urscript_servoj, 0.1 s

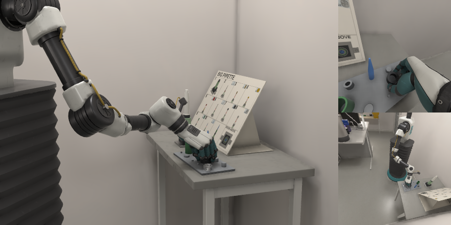R joints -5 30 86 -14 -66 111, 393 -536 24, 37 -5 -93, -6 -100 3, 22, tips 15 21 124, 15 72 125, 7 44 74, -10 40 66, -21 39 59. Torso joints 388. Base. Camera -945 -1038 468, 89 42 -20, 43 -90 -1
servoj([-0.0871, 0.5236, 1.4946, -0.2363, -1.1574, 1.9420])
rq_move(197)
set_thumb([0.015, 0.021, 0.124])
set_index([0.015, 0.072, 0.125])
set_middle([0.007, 0.044, 0.074])
set_ring([-0.010, 0.040, 0.066])
set_little([-0.021, 0.039, 0.059])
set_torso([0.388])
set_base([0.000, 0.000, 0.0000])

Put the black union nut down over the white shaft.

servoj([-0.0868, 0.5233, 1.4938, -0.2371, -1.1572, 1.9419])
rq_move(209)
set_thumb([0.015, 0.023, 0.124])
set_index([0.015, 0.071, 0.125])
set_middle([0.006, 0.043, 0.073])
set_ring([-0.011, 0.040, 0.066])
set_little([-0.022, 0.039, 0.059])
set_base([0.000, 0.000, 0.0002])
